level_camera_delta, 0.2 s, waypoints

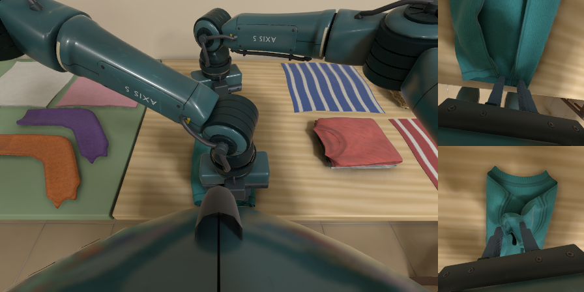R -3 382 415, 3 100 0, 96 -3 26, 34. L 36 397 183, 10 99 1, 99 -10 -3, 26. Base. Head 0 52. Camera 425, 0 79 62, 100 0 0

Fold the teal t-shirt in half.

R506500496500506511521 L492501500500500510500 B500500500 E501500
